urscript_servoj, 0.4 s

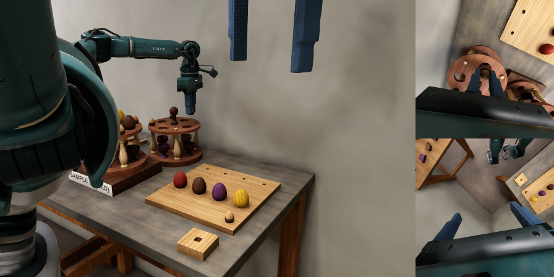R joints 6 134 27 110 -37 98 -146, 297 -291 456, 0 0 -100, 0 100 0, 110. L joints 105 58 -112 66 -79 86 -44, 525 467 193, -1 0 -100, -77 -64 1, 20. Torso joints 456. Base. Camera 67 -613 492, 41 85 -33, 90 -44 -1
servoj([0.1003, 2.3438, 0.4724, 1.9284, -0.6378, 1.7138, -2.5529]) # right
rq_move(0) # right
servoj([1.8379, 1.0066, -1.9519, 1.1520, -1.3734, 1.4947, -0.7640]) # left
rq_move(209) # left
set_torso([0.456])
set_base([0.000, 0.000, 0.0000])

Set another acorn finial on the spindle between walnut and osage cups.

servoj([0.1015, 2.3429, 0.4721, 1.9293, -0.6374, 1.7146, -2.5525]) # right
servoj([1.7167, 0.8547, -1.9259, 0.7706, -1.3312, 1.4715, -0.9867]) # left
rq_move(232) # left
set_base([0.000, 0.000, -0.0003])
